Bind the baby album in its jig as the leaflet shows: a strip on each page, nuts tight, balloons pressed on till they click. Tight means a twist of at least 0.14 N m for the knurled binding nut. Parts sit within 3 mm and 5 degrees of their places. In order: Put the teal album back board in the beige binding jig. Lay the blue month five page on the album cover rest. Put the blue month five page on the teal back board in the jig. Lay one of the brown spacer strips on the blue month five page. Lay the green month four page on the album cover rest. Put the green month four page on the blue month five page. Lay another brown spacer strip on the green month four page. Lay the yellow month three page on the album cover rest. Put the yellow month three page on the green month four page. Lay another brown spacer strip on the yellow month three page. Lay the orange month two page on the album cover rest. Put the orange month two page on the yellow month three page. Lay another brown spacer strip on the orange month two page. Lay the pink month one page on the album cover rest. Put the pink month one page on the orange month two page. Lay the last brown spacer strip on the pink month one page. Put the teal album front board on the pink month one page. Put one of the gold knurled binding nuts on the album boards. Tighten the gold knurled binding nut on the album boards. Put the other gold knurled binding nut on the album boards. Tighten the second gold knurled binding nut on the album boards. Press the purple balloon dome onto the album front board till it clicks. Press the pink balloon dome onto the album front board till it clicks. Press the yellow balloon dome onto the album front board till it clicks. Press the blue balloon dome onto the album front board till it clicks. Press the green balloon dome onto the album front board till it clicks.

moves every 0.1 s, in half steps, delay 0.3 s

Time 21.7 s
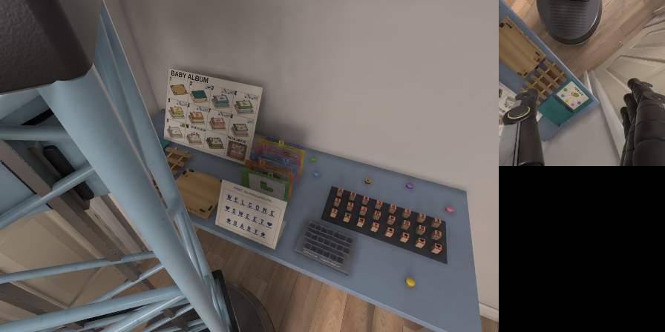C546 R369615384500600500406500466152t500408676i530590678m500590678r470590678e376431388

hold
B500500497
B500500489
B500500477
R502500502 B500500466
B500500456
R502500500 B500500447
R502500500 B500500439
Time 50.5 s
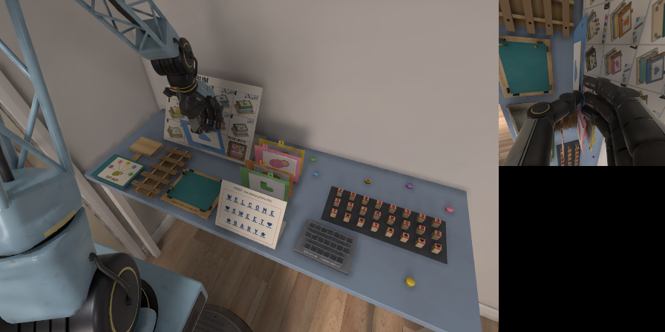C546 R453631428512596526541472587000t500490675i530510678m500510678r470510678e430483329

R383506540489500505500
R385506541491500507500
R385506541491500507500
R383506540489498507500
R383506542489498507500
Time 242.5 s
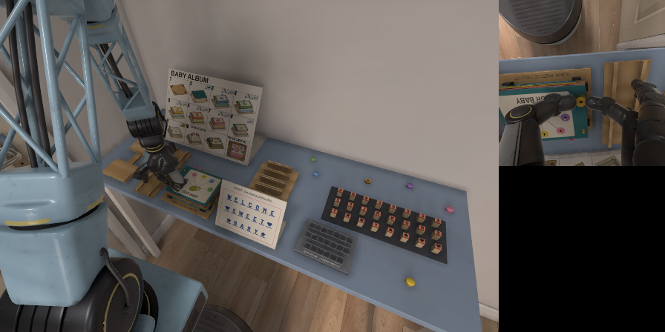C546 R422672395498600502429497570013t500479658i530595676m500516660r470595676e434496351

R498500500500534498500t500495499m500503499
R500500498500444500500
R504500499500394500500t500499501i500508496m500503501r500509496
R502500498500382500500t500502501i500517491r500517491
R498498498500382502500i500517490r500517490
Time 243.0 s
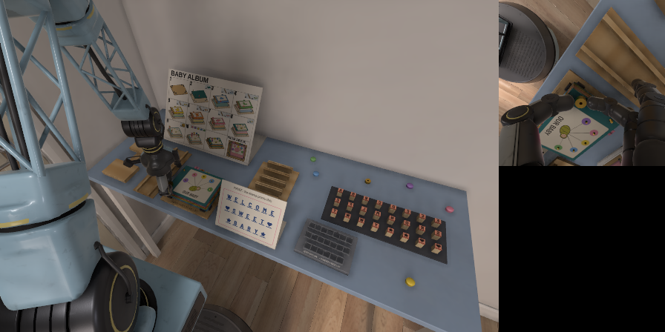C546 R422672396499600503466497594021t500474656i530595676m500519659r470595676e428496351

R502498498500384502500i500516489r500516489
R504500501500384502500i500514490r500514489
R500500500500384502500r500511492
R502500500500384502500i500507495r500507495e555514508
R504500501500386500500r500503497
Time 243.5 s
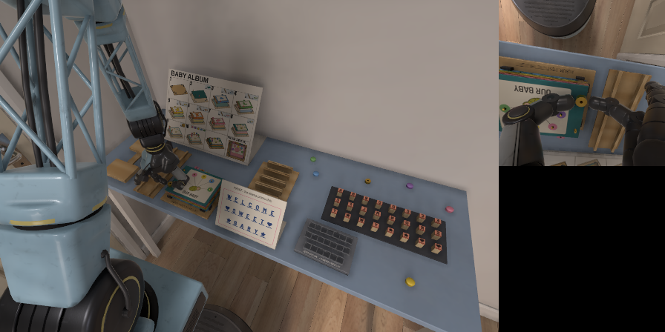C546 R422672395497600500401497512021t500476657i530618663m500521660r470617663e444497352

R500500500500388500500
R500500502500390502500i500502498r500501499
R502500502500392502500r500503497
R500500500500394500500r500503497
R500500500500394500500i500503497r500504496
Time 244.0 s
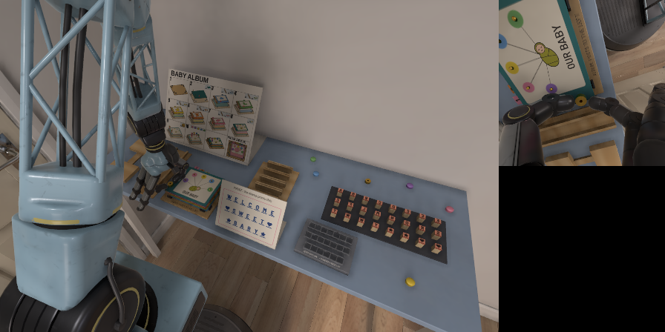C546 R422672395498600497442497418021t500476657i530623659m500521660r470621661e459501354

R500500500500396500500r500503497
R502500502500412500500r500503497
R498500500500452500500
R498500500r500503497
Rr500503497
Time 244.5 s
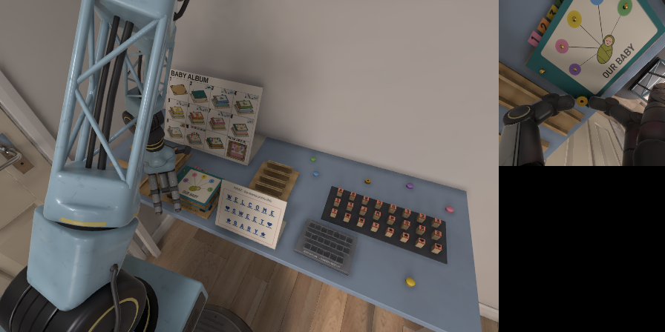C546 R422672395501600497533496406021t500476657i530622659m500521660r470620661e472507356

Rr500503497
Rt500503500i500502498m500498500r500507494
R500500498500506500500t500505500m500495500
R500500498500524500500
R500500498500562500500t500501500m500499500r500503497
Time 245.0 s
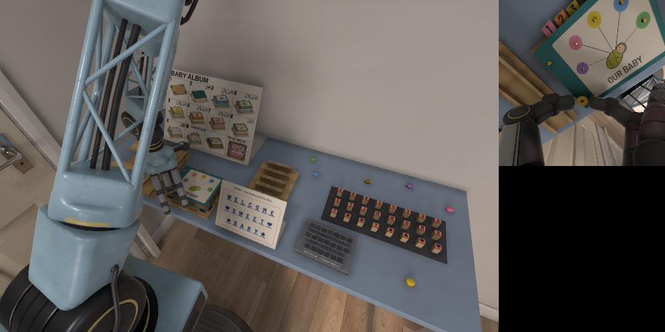C546 R422672395502600497539497408021t500477657i530622659m500521660r470618663e472507356

R500500500500592500500t500502499i500501499m500496498r500499501
R500500500500606500500t500505497i500498502m500491495r500495505
R500500500500608500500t500507496i500494505m500488493r500493506
R500500498500608500500i500492506m500489494r500493506
R500500498500610500500t500507497i500492506m500490495r500492506
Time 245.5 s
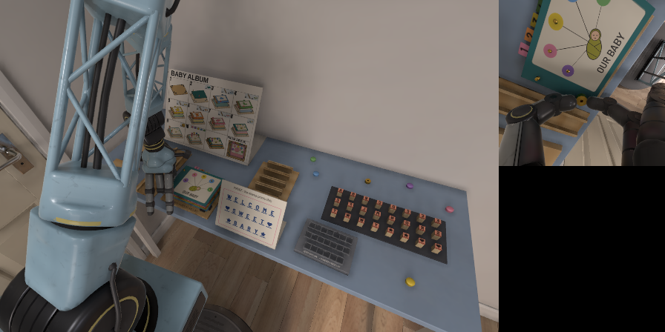C546 R422672395499600497478496402013t500480657i530620661m500517659r470623659e465504355

R500500498500612498500i500494504r500492506
R500500498500612498500i500494504r500492506
R498500498500614500500i500494504m500490496r500492505
R498500498500614500500t500506497i500494504m500491496r500495503
R498500498498614500500
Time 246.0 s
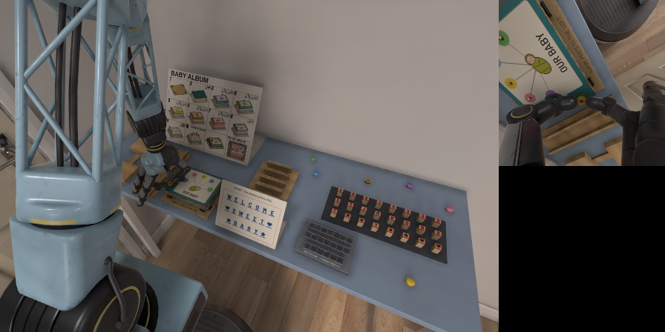C546 R422672395497600499405497470012t500480657i530610669m500516659r470611668e450498353

R498500498500614500500t500505498i500498501m500492497r500496502
R498500498500614498500m500493497r500495503
R498500498500614498500t500504498m500494498r500497502
R498502498500614498500t500501499m500498499r500501499
R498502498500602500500t500499500m500500499r500503498e434500493
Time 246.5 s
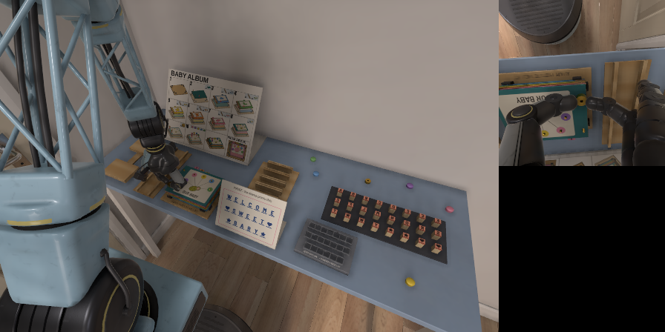C546 R422672395497600503429496570012t500481657i530604673m500516659r470603673e436496351

R496500497500526500500m500501500r500503498
R498500498498438500500t500499500
R502502498498392500500t500499500m500501500
R502502500500382500500t500497500m500503500
R500500500500382500500
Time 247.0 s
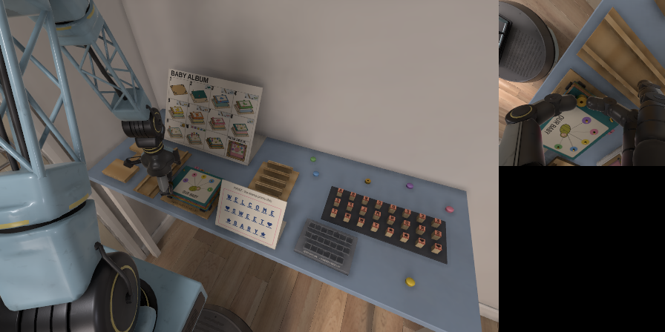C546 R422672395499600503464497593014t500480657i530604672m500518659r470605672e428495350

R500500500500382502500t500497500m500502500
R502500500500384502500i500505497r500505497
R502500500500386502500t500499500i500512492r500512492
R500500500500386502500i500513491r500514490
R500502500500384502500t500500501i500511491m500501501r500512490
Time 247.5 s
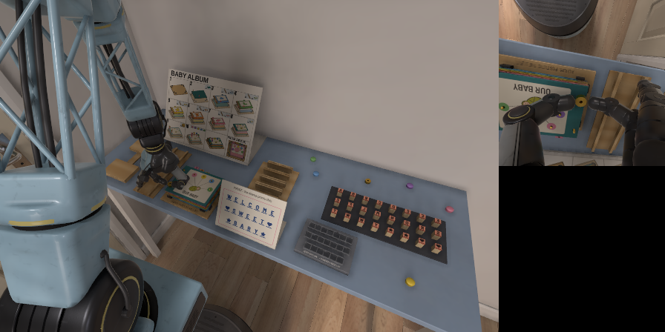C546 R422672395497600500401497510021t500476657i530605672m500521659r470606671e444497352

R502502500500386500500i500509492r500508493
R500500500500390500500i500507494r500506495
R500500502500394502500i500506495
R500500502500394502500
R500500502500396500500
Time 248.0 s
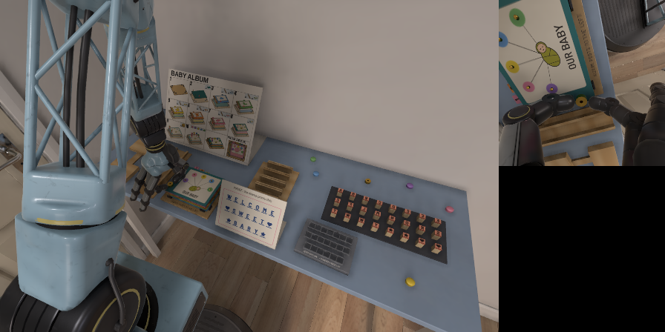C546 R422672395498600497444497417022t500476658i530621659m500521660r470623658e460502354

R500500500500396500500
R500500500500436500500t500503500m500497500
R502500498500518500500t500505500m500495500
R498500498500582500500t500505500
R498500500500606500500t500501499i500499501m500497498r500499501
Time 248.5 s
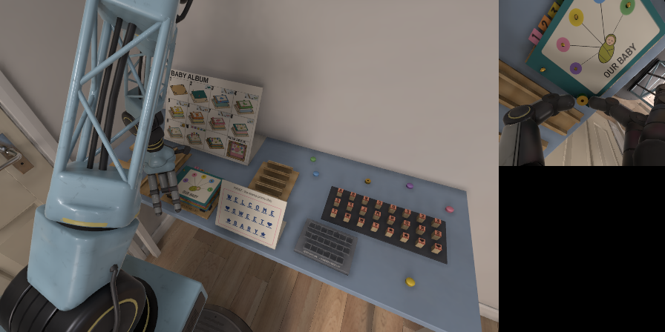C546 R422672395501600497529496404021t500477658i530624657m500521660r470625657e472507356

R500500500500608500500t500503498i500495505m500493496r500496503
R500500498500608500500t500506496i500493506m500489494r500493506
R500500498500610498500t500507496i500493506m500488494r500493506
R500500500500612498500t500508496i500492506m500489495r500492506
R500500500500614500500i500492506r500492506
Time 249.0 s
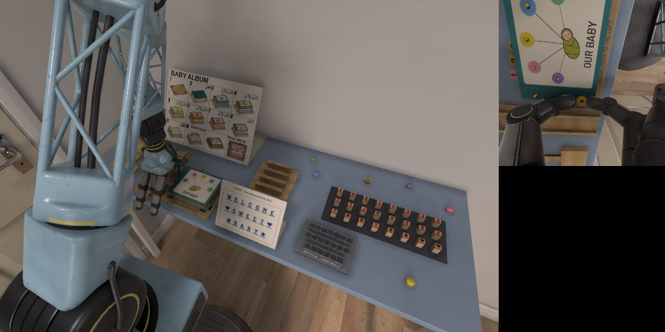C546 R422672395498600497443496418013t500480657i530621660m500516659r470621660e461502354

R500500498500614500500t500507497i500492506m500490496r500492506
R498500498500614500500i500492505m500491496r500492505e432486493
R498500498500616498500t500506498i500492505m500492497r500492505
R498502498500616498500t500505498m500493497r500495503
R498502498500616500500i500494503m500494498r500494503
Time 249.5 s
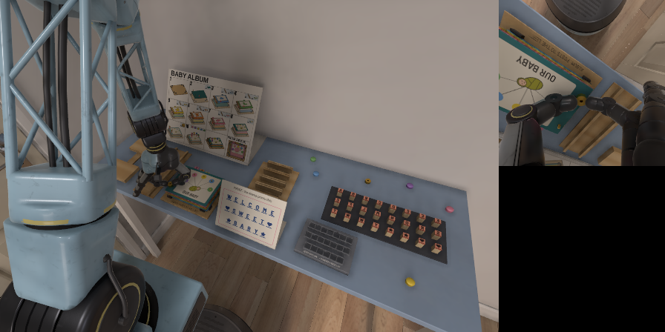C546 R422672395496600500401496511012t500480657i530609669m500516659r470610669e445497352

R498502498500614500500t500503498i500496502m500495498r500496502
R496502497498614498500t500501499i500501500m500498499r500499500
R496502497498604498500t500499500i500504498m500500499r500504498
R498502498500528498500m500501500
R498502498500438500500t500499501
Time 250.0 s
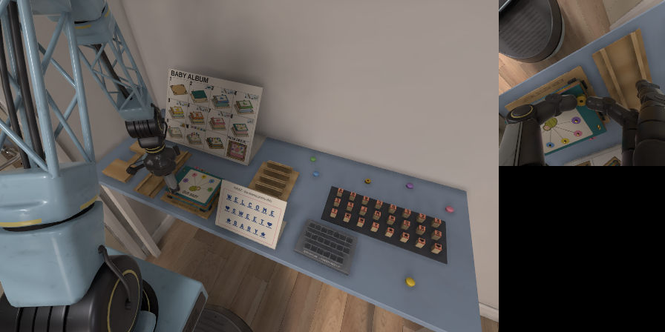C546 R422672395498600503464497593012t500481657i530602673m500516659r470601673e429496350

R500502498500392500500t500498500m500501500
R502500500500382502500t500496500m500502500
R500500500500382502500t500496500m500503500
R502500500500382502500t500496500m500502500
R502500500500384500500t500499500i500505496r500505497
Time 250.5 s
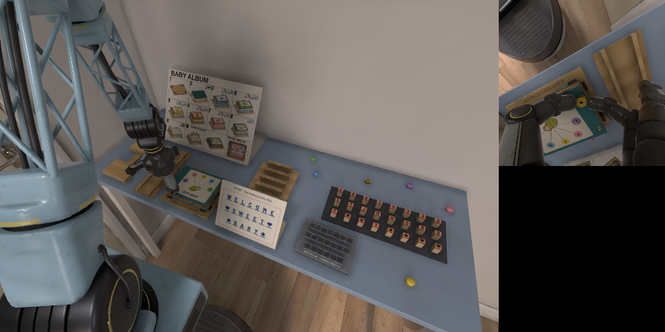C546 R422672395498600502428497569017t500478657i530605672m500518659r470606671e435496351

R502500502500384500500i500512492m500501500r500512492
R502500500500384502500t500501501i500514490m500501501r500513491
R502500500500386502500i500513490r500510492
R500502500500388502500i500508493r500506495e553518509
R498502502500390500500r500505496
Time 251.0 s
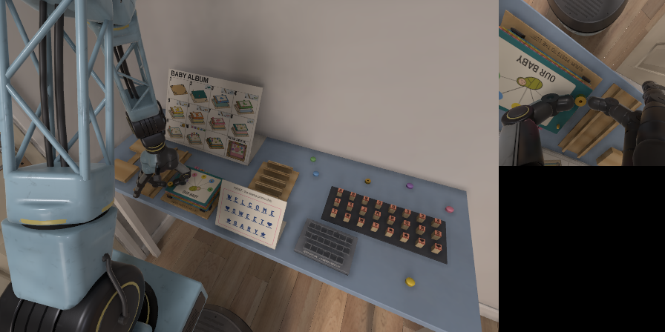C546 R422672395497600499406497466022t500476657i530616665m500521659r470616665e452499353

R500500502500392500500i500503498
R502500500500394500500r500505496
R502500500500396500500
R498500500500396500500
R498500500500416500500i500502498r500502498
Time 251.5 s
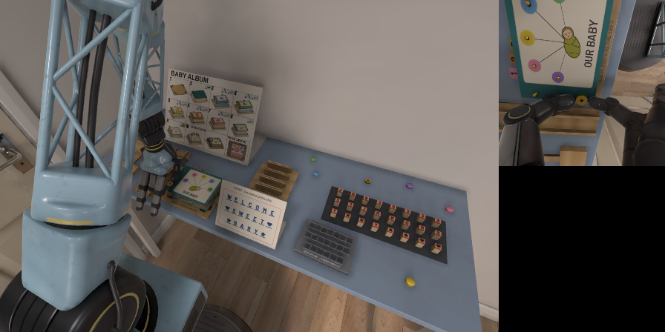C546 R422672395499600497481497402022t500476658i530625657m500521660r470623659e465504355

R500500500500458500500
hold
R500500500500500500500
hold
hold
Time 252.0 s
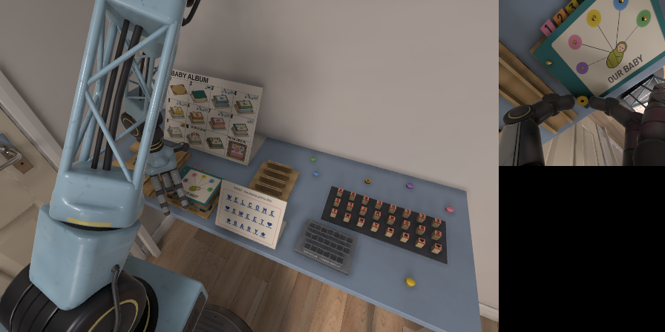C546 R422672395502600497539497408022t500476658i530623659m500521660r470623659e473508357

R500500500500504500500t500503500i500502498m500497500r500502498
R502498498500514500500t500505500m500495500
R502498498500550500500t500505500
R500500498500586500500t500500499i500502498m500498498r500502498
R500500500500602500500t500502498i500499500m500495496r500499501
R500500500500604500500t500505496i500496503m500490494r500495504
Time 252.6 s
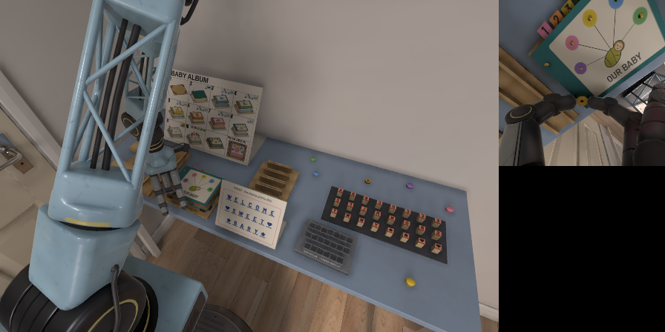C546 R422672395501600497523497403015t500480658i530622660m500518661r470622659e471506356

R500498500500606500500t500506496i500493505m500489494r500492506
R500500498500608500500t500507497i500494504m500489496r500491507
R500500498500610500500i500497502m500491496r500492506
R500500498500612500500t500507497m500490496r500492505
R500500498500612498500t500508497i500502499r500494504
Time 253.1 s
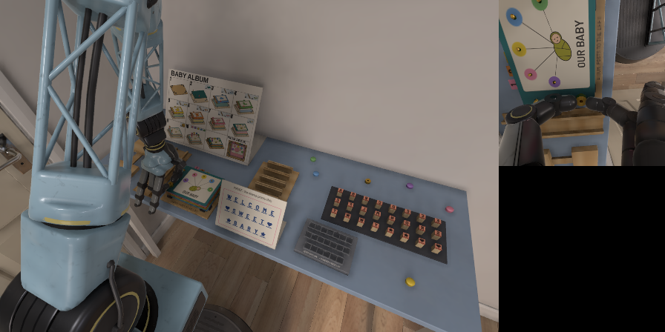C546 R422672395497600498431496427012t500480657i530610669m500516658r470615665e459501354

R500500498498614498500t500507497m500490496r500495503
R498500498500614500500i500502499m500491496r500494503
R498500498500614500500t500506497m500492497r500495503
R499500496500614498500t500505498m500493498r500495502
R498502498498614498500m500494498r500495502
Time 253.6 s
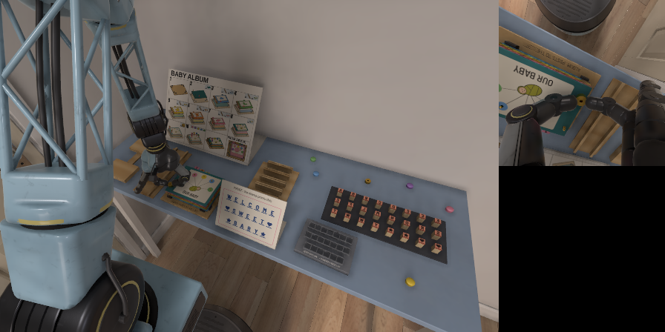C546 R422672395496600501403496525012t500480657i530608670m500516659r470605672e444497352

R496502497500614498500t500502499m500497499r500499501
R496502497500614498500t500499500m500499500r500503499
R496502497500562500500m500501500
R498502498500470500500t500499500
R500502498500404500500t500499500m500501500e538502505
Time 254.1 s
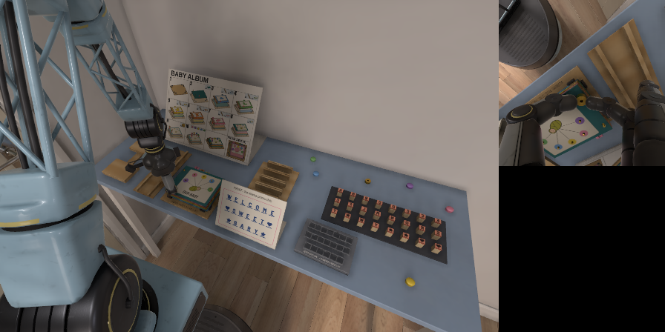C546 R422672395499600503477496597013t500480657i530607671m500517660r470601674e428495350

R500502498500382500500t500498500m500501500
R500500500500382500500t500497500m500503499
R502500500500384502500t500496500
R502500500498384502500m500502500
R502500500500384500500t500499500i500507495r500508495
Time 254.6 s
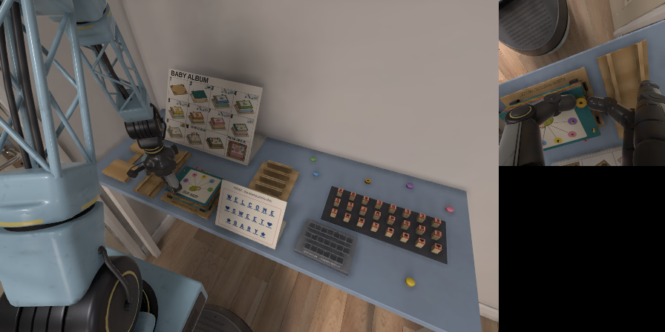C546 R422672395497600502419497559017t500478657i530607671m500519659r470602673e436496351

R500500500500384500500m500501501r500513491
R500500500500384502500i500513490r500514491
R502500502500386502500i500509493r500513490
R502502500500388502500r500510492
R500500500500392500500i500505496r500507494
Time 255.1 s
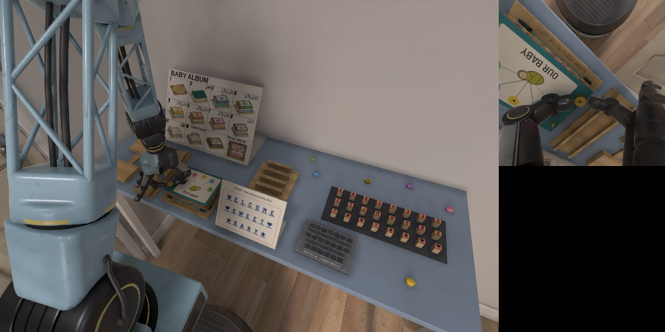C546 R422672395497600498411497455022t500476657i530612668m500521660r470613666e453499353

R500500502500394500500i500505496
R500500502500396500500i500505496r500502498
R500502500500398502500i500505496
R500500500500408502500t500501500i500506494m500499500r500501499
R500500500500476500500t500505500m500496500
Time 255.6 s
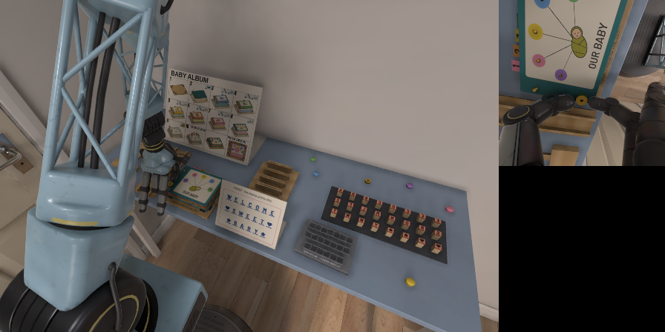C546 R422672395500600497493497400022t500476657i530619662m500521660r470624658e468505356

R498500500500554500500m500495500
R496500499500596500500
R502500498500606498500t500499500i500505496m500499499
R502500498500608498500t500502499i500503498m500495497r500496504e443474492
R500500498500610500500t500505497i500498501m500490495r500493506
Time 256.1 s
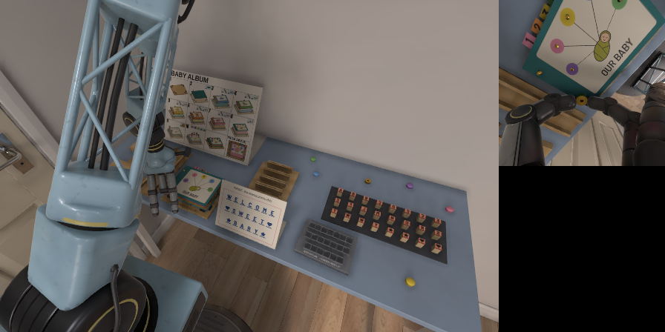C546 R422672395499600497492497400015t500479658i530620661m500518660r470625657e469506356

R500500498500610500500t500507496i500493506m500489494r500493506
R500500498500610500500t500509496i500492506m500489495r500492506
R498500498500610500500t500508497i500492506m500490496r500492506
R500500498500612500500i500492506r500492506
R498500498500614498500t500507497i500492505m500491496r500492505
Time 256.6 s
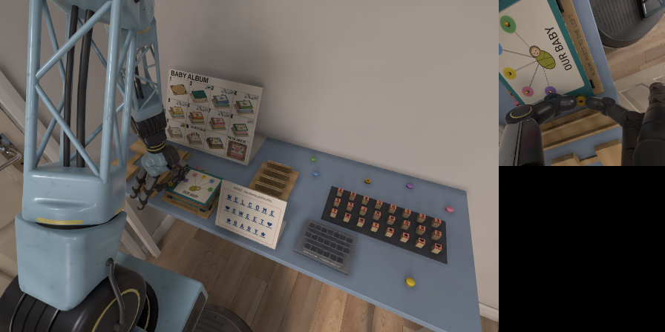C546 R422672395497600498411496455012t500480657i530616664m500515658r470617663e454500354

R498500498498616498500t500506497i500493504m500492497r500492505
R498500498500616500500t500505498i500497502m500494498r500492505
R498502498500614500500t500504498i500495503m500495498r500492505
R497502495500614498500t500503499i500496502m500496499r500496502
R496502497498616498500t500501500i500499500m500499500r500502498
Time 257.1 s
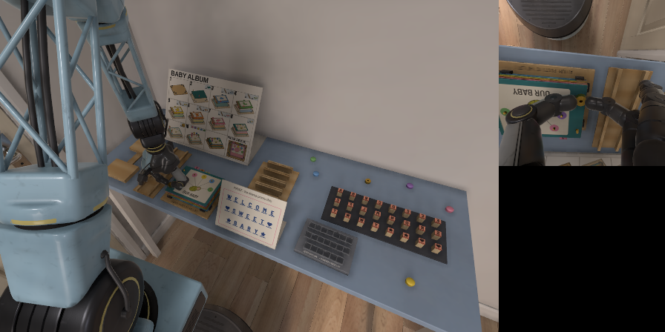C546 R422672395497600502419496558012t500480657i530605671m500515659r470605671e439496352

R496500497500586498500t500499500i500503498m500500499r500506497e440500494
R496502497500498500500m500500499r500505497
R498502498500420500500t500498500m500500499
R502502498500386500500m500501500
R500500498500382500500t500496500m500503500
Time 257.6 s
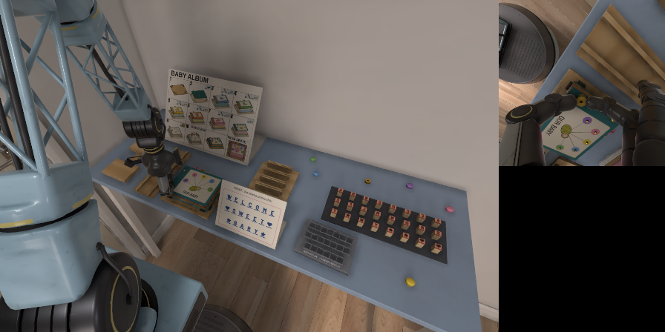C546 R422672395499600503477496597014t500479658i530604672m500517659r470606671e427496350

R500500500500382500500t500496500m500503500
R502500500500384502500t500496500m500502500
R502502500498384502500t500499500i500505497m500501500r500505497
R502500500500384502500t500501500i500512492m500501500r500511492e559514508
R500500502500386502500i500514490m500501501r500514490
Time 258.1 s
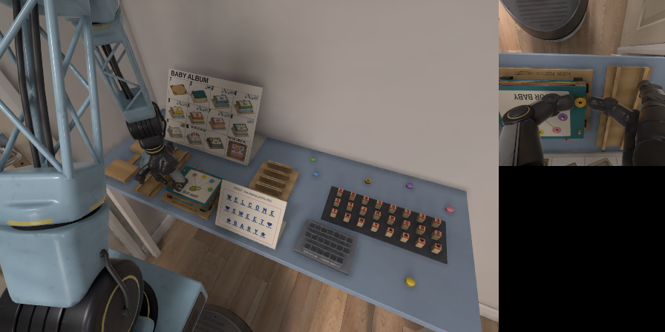C546 R422672395497600501403497525021t500475657i530605672m500520659r470606671e443497352

R500500500500386500500i500512491m500501501r500512491
R502502500500388500500i500509493r500508494
R500500500500390502500r500505496
R500500500500392502500i500503497
R502500502500396500500
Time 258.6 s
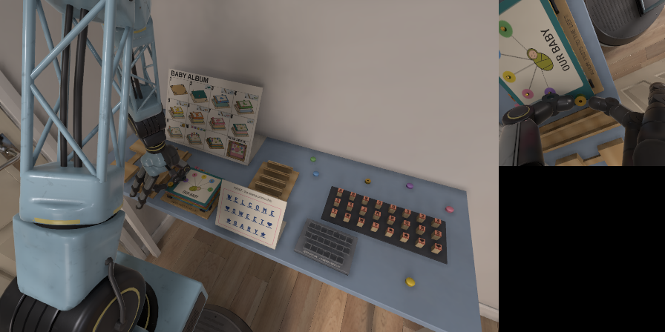C546 R422672395498600497433497426022t500476657i530622660m500521660r470622659e458501354

R500500502500398500500i500503497
R498500502500400500500
R500500500500426502500
R500500500500468500500
R500500500500494500500
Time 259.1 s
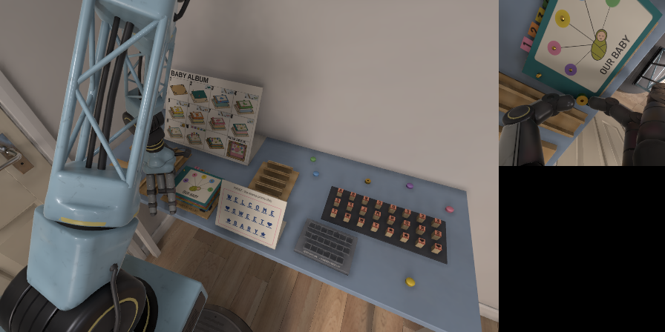C546 R422672395501600497525496403022t500476657i530622660m500521660r470625657e472507357

hold
hold
Ri500503498
R500500498500504500500t500504500m500496500
R500498498500514500500t500505500m500495500
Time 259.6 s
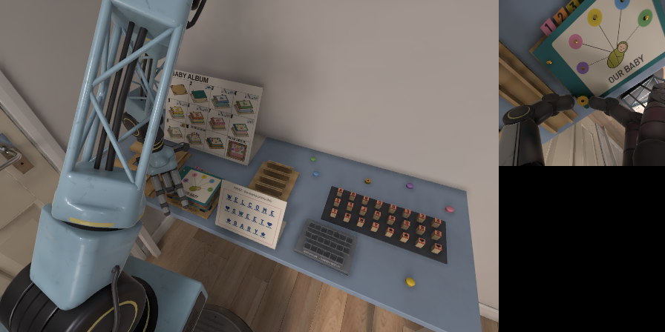C546 R422672395501600497539496408022t500476657i530622659m500521660r470625657e474509357

R500498498500550500500
R500500498500586500500t500499500m500499499
R500500500500602500500t500501499i500496503m500495497r500498502
R500500500500604498500t500505497i500493506m500490494r500494505
R500500498500604498500t500507496i500492506m500488494r500492507
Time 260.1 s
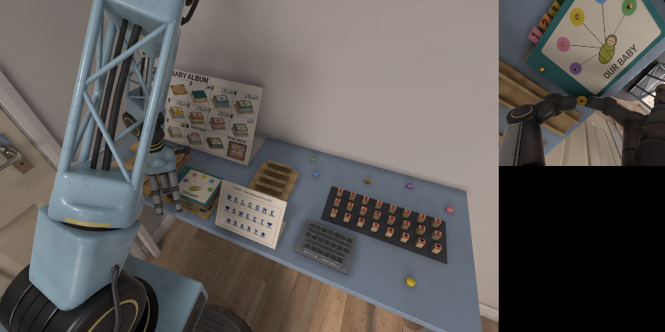C546 R422672395500600496504496400015t500479658i530624657m500518660r470625657e470506356

R500500498500606500500i500492506m500490495r500492506
R500500498500610500500t500507497i500492506m500491496r500492506
R500500498500612500500i500492505m500491497r500492506
R501500496500614498500i500492505r500492505
R501500496500614500500i500492505r500493504
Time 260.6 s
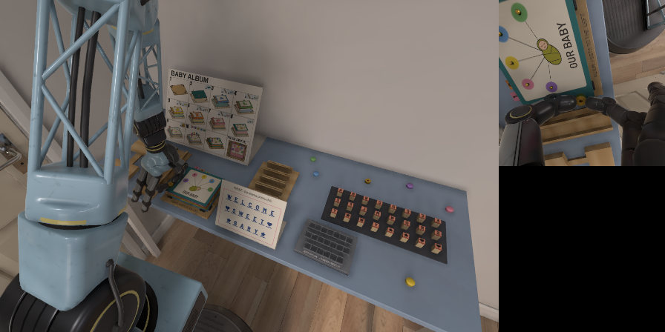C546 R422672395497600498418496443013t500479657i530614665m500516659r470614665e457500354

R499502496500614500500t500505498i500493504m500494498r500496502
R499502496498614500500t500502499i500495503m500497499r500496502
R499502496498614498500i500500501r500499501
R499502496500614498500i500503498m500497499r500501499
R497502495500614498500t500501499i500501499m500498499r500501499
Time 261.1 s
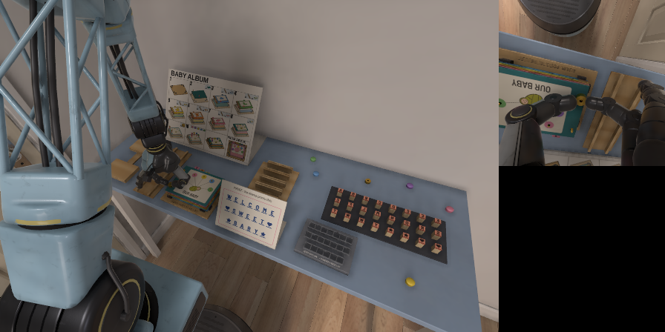C546 R422672395496600502411496545013t500480657i530603672m500516660r470606671e442497352

R497502495500614498500t500500501i500498500m500499500
Rt500499501m500499500
R500502498500470500500t500498500m500501500
R504502499500404500500t500498500
R504502499500384500500t500498500m500502500e555504508
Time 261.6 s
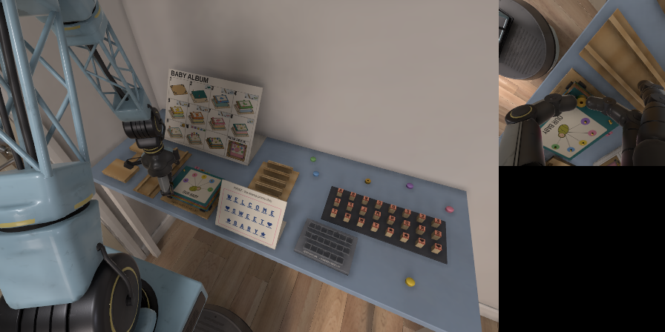C546 R422672395500600504484496599014t500479657i530603672m500517660r470605671e426496350

R498502498498382502500t500497500m500503500
R500500498498382502500t500498500
R504500501500384502500i500503499m500502500r500502499
R500500500500384502500i500511494r500509494
R500500502500384502500i500515491m500501500r500513492
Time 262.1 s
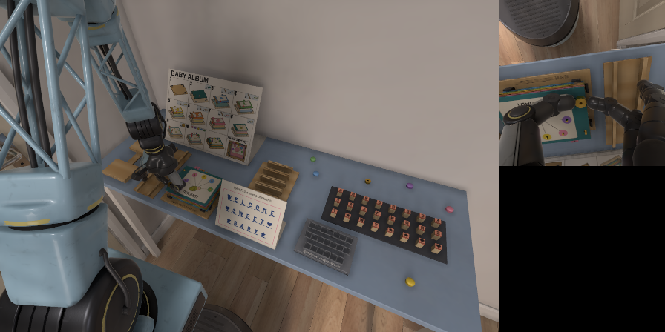C546 R422672395497600501408497539020t500477657i530602672m500520660r470605671e441497352

R502500502500386502500i500515490r500513491e555516508
R502500500500388500500i500510492r500509493
R500500500500388500500i500506495r500505496
R500500500500390502500i500504496r500505496
R502502500500394502500r500505496
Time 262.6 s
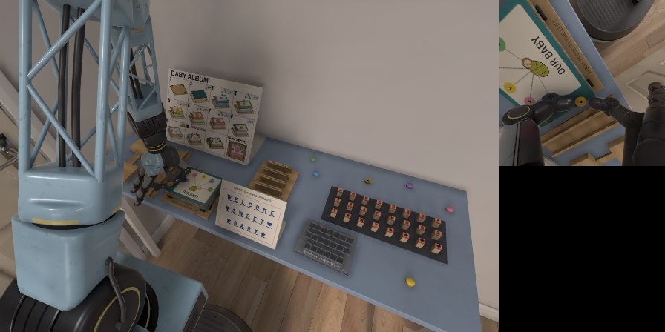C546 R422672395498600498422497437022t500476657i530620661m500521660r470619662e457501354

R500500502500396500500i500502498
R498500502500398500500
R500500500500408502500t500501500m500499500
R500500500500476500500t500505500m500495500
R500500500500554500500
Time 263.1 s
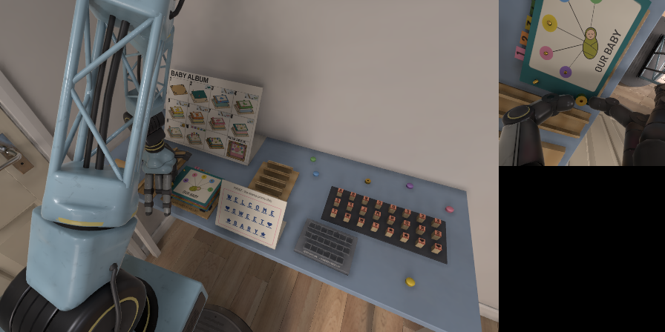C546 R422672395501600496512496401022t500476657i530624657m500521660r470624657e471507356

R496500499500596500500
R500500498500606500500t500499500m500499499
R502500498500608500500t500502499i500497503m500494497r500496503
R500500498500610498500t500505497i500494505m500490494r500493506
R500500498500610498500t500507496i500493506m500489494r500493506
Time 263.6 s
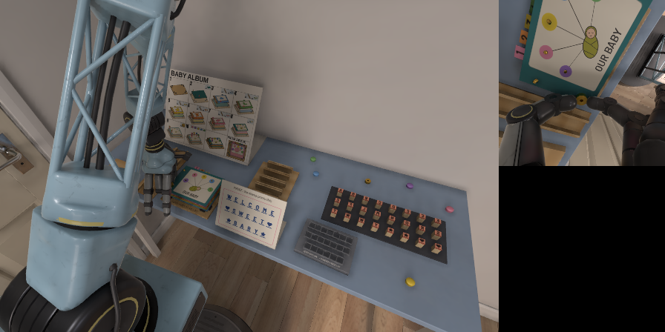C546 R422672395499600496473496404015t500479658i530624657m500518660r470625657e466504355

R500500498500610500500t500508496i500492506m500489495r500492506
R500500498500610500500i500492506m500490496r500492506
R501500496500612500500i500492506r500492506
R499500496500614498500t500507497i500492505r500492505
R499502496498616498500t500506497i500492505m500492497r500492505
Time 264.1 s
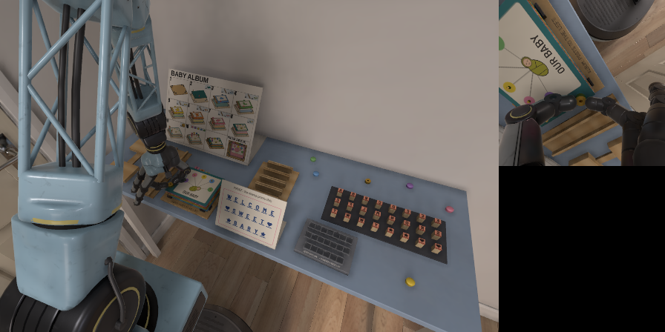C546 R422672395496600499403496475012t500480657i530615665m500515658r470614665e452499353

R499502494500616500500i500492505m500493497r500493504
R499502494500616500500t500505498i500492505m500494498r500492504
R497502494500616498500t500503499i500496502m500496499r500496502
R497502495498614498500t500501500i500503498m500498500r500502499
R497502495500586498500t500499500i500506497m500499500r500505497
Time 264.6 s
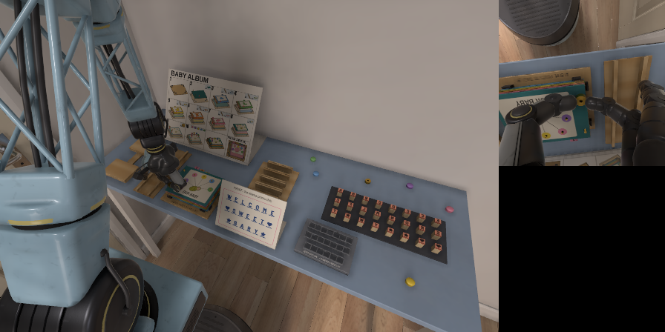C546 R422672395497600503433496574012t500480657i530603672m500516659r470603673e437496351

R497502495500500500500t500498500i500505497m500500499
R497502495500420500500t500498500m500500499
R502502498500386500500t500498500m500501499
R500502498500382500500t500497500m500502500
R500502498500382500500m500502500e557508510
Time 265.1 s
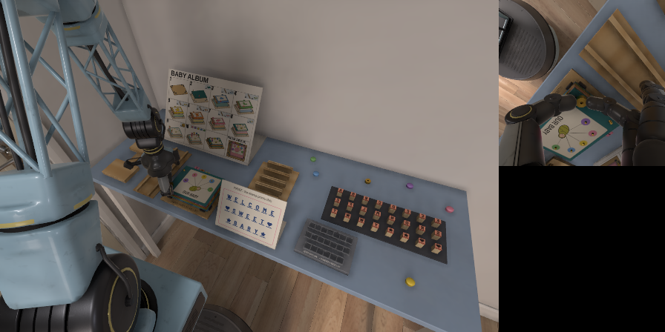C546 R422672395498600503458496591015t500479657i530606670m500517659r470605671e431496351

R502500500498384502500
R502500500498384502500i500503498r500504498
R502500502500386502500i500510493m500501500r500511493
R500500502500388502500i500512491m500502501r500513491
R500500500500390502500i500510493r500511492e553516507
